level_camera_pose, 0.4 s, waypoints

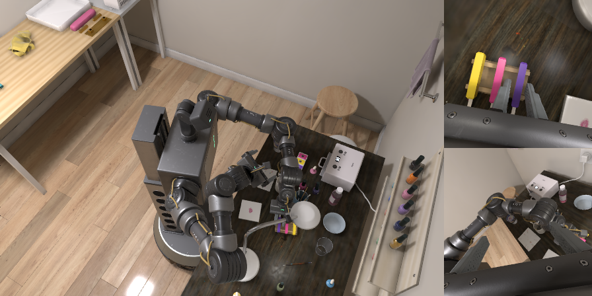R 141 1134 672, 52 60 61, 56 31 -77, 110. L 249 1559 605, -7 92 -38, -98 0 17, 26. Base. Camera 1583, -1 83 55, 100 2 0
R535783418552560561556531423110 L562890401493592462402500517026 B500500500

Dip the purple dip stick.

L562890401493592462402500517000
